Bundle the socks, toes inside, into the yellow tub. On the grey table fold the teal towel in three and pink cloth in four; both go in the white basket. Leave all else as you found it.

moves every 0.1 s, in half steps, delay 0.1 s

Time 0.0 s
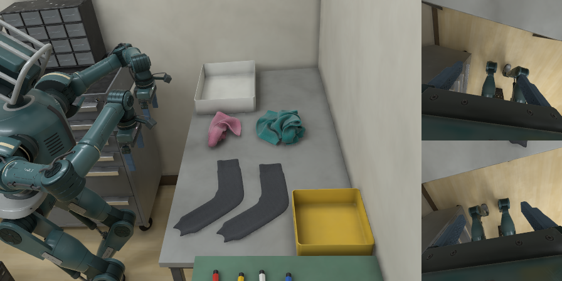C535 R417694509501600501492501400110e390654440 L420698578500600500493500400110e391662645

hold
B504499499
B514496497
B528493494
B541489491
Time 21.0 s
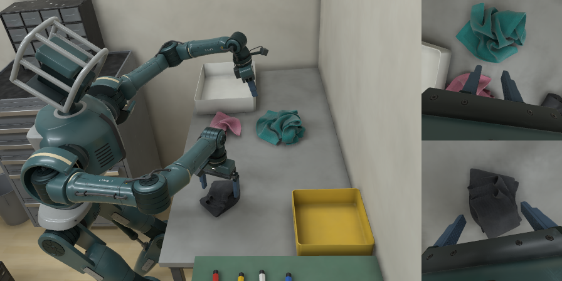C535 R481733501500600499411500546110e444670436 L521693593525597500500500400040e442659627

R500538500
R499528499
R500514500
hold
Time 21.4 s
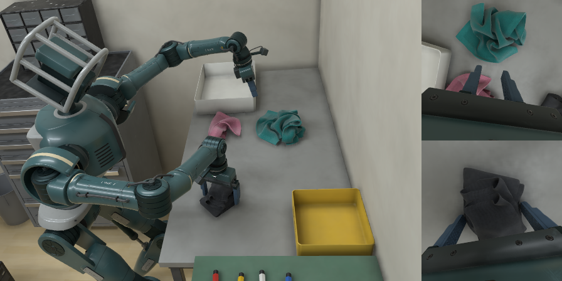C535 R481739501500600499411500546110e444673437 L521693593525597500500500400040e442659627

R500500500
hold
R501500499500500500460
R501500499500500500460
R500500500500500500460
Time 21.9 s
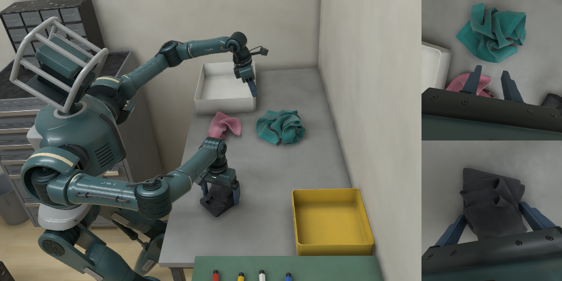C535 R481739501500600499411500546098e444673437 L521693593525597500500500400040e442659627

R500500500500500500460
R500500500500500500490
R500500500500500500490
R500500500500500500490
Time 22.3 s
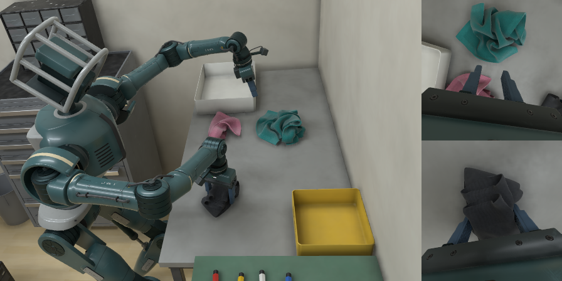C535 R481739501500600499411500546073e444673437 L521693593525597500500500400040e442659627

R500500500500500500490
R500500500500500500490
R500500500500500500490
R500500500500500500490
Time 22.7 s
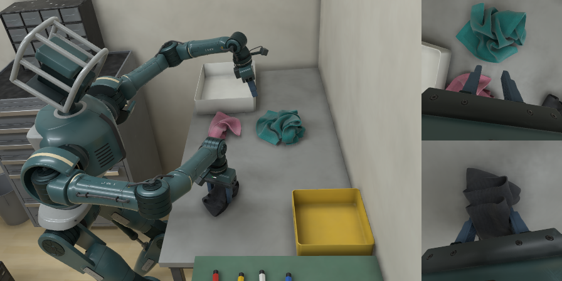C535 R481739501500600499411500546053e444673437 L521693593525597500500500400040e442659627

R500500500500500500490
R500500500500500500490
R500500500500500500490
R500500500500500500490
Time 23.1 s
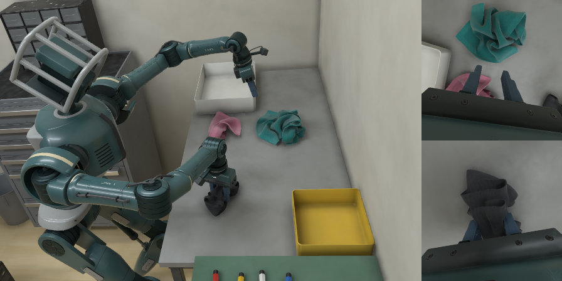C535 R481739501500600499411500546034e444673437 L521693593525597500500500400040e442659627

R500500500500500500490
R500500500500500500490
hold
hold
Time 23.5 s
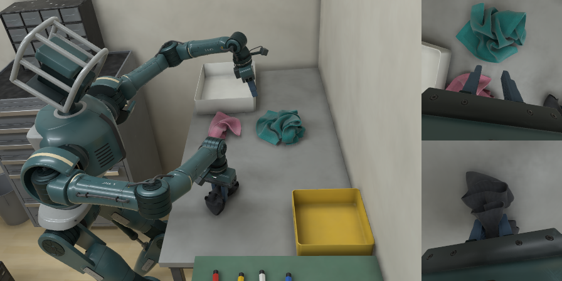C535 R481739501500600499411500546020e444673437 L521693593525597500500500400040e442659627

R500502500
R500498500500500500495
R500484500
R501464499
R506442497500496500500
R512428492499488499500
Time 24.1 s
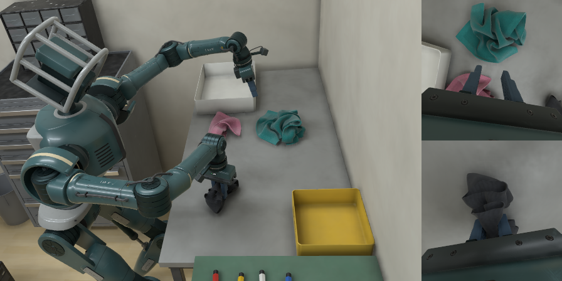C535 R482732501500600499411500545019e444670436 L521693593525597500500500400040e442659627

R527424480497470497500
R543430467495454494500
R553436461492444494500
R556440461492442494500
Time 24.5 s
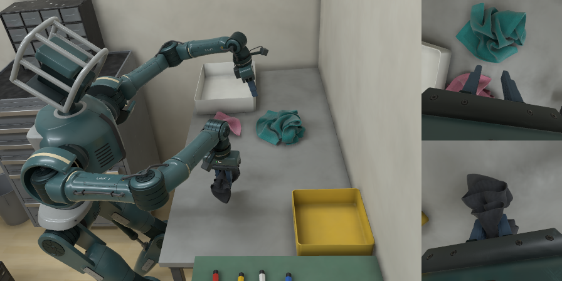C535 R490717495504600496402505518019e443662435 L521693593525597500500500400040e442659627

R556452461490440495500
R555468459490440495500
R556484458487440495500
R556496458486440497500
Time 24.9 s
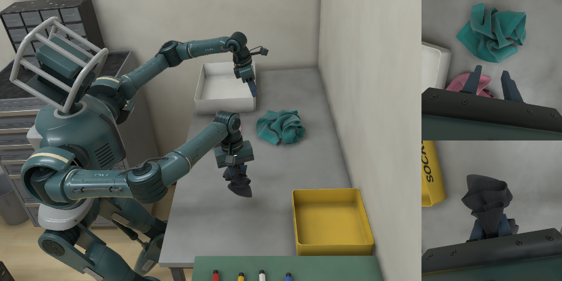C535 R501710486510599492403508475018e443659437 L521693593525597500500500400040e442659627

R556500458486438497500
R555502459487440498500
R551500463486444500500
R546500467486450500500
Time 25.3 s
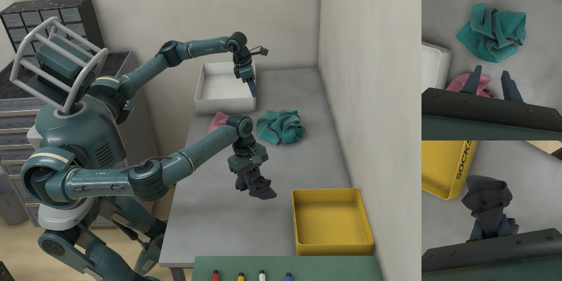C535 R513710478516598487422505437018e444660440 L521693593525597500500500400040e442659627

R536500474489462500500
R525500482492472500500
R513500490
R504500496499494499500
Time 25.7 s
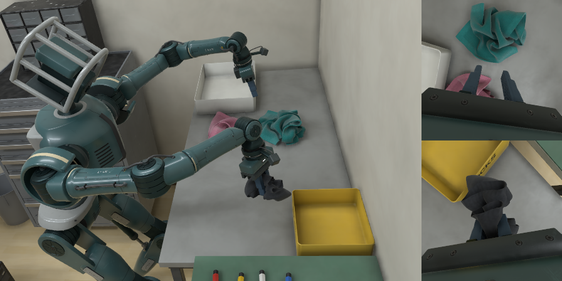C535 R519710474519597485437500423018e444660442 L521693593525597500500500400040e442659627

hold
hold
hold
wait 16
R497500497 L499500496 B500501501
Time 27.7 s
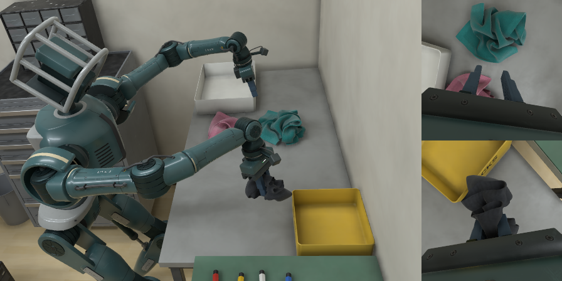C535 R519710474520597485437501422018e444660441 L521693593525597500500500400040e442659627

R495500491 L497498491 B501502502
R492500488500502500500 L499498487500502500500 B502503503
R489500486 L498500483 B503504504
R486500480 L495502480500502500500 B504506505
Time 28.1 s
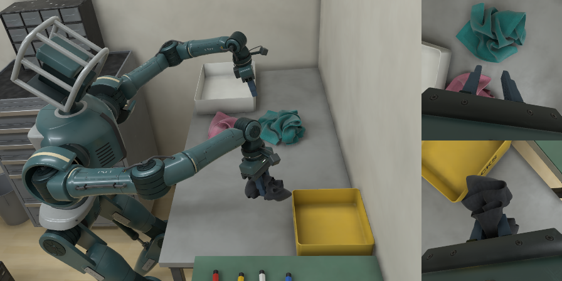C535 R518710474520597485437501422018e445660440 L521693592525597500500500400040e442659628

R485498476500502500500 L494500476500502500500 B505507505
R484500474 L494500473500504500500 B506508506
R480500470500502503500 L494500467 B506508507
R477500467500504503500 L492500466500504500500 B507509509
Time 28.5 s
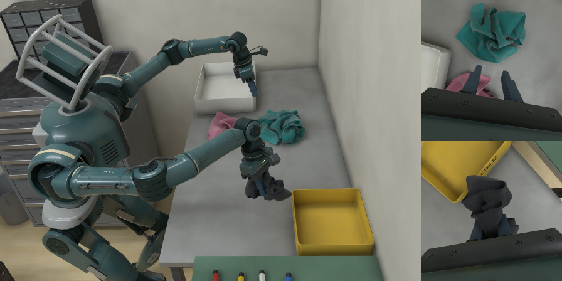C535 R518710473519597485437500422018e447659437 L521693592525597501500501400040e444659631

R474500464500504500500 L491500464 B507510509
R474500461500504500500 L491500462500504500500 B508511510
R473500460500504500500 L490500457500504500500 B508511510
R470500457500504500500 L489500456500504500500 B509512511
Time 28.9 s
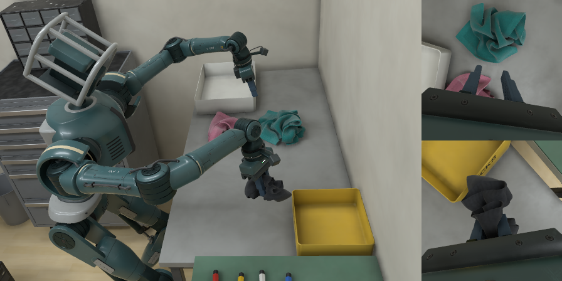C535 R518710474519597485437501422018e449659434 L520693592525597501500501400040e447658635

R469500452500504500500 L490500454499504501500 B510513511
R469500452499504501500 L489500453499506501500 B510513512
R467500454499504501500 L489500450500506500500 B510513512
R465500451501504501500 L486500447 B510514512
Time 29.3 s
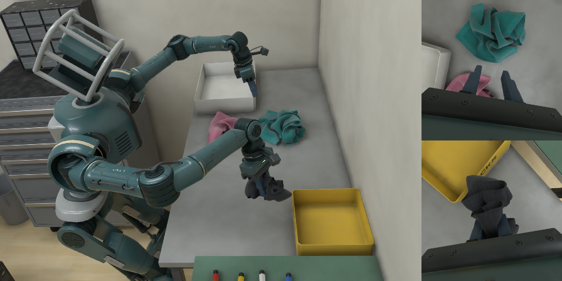C535 R518710473519597484437500422018e451659431 L521693592525597500500500400040e450658639

R466500450501506501500 L487500449500504500500 B510514512
R466500450e464494457 L489500450500506500500e512488483 B510514513
R466500450500504500500 L487500449500506500500 B510514513
R466498450500504500500 L487498449500506500500 B511514513
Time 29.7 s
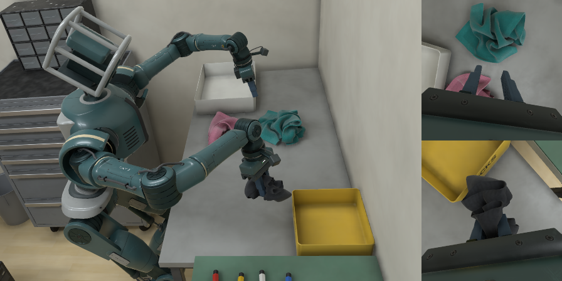C535 R518710473519597485437501422018e452658430 L520693592525597501500501400040e454656644

R466500452500506500500 L487500449 B511514512
R467500454499506501500 L489500450499504501500 B510514512
R467500451 L487500452499504501500 B509514512
R469498455500504500500 L489500456500506500500 B509513511
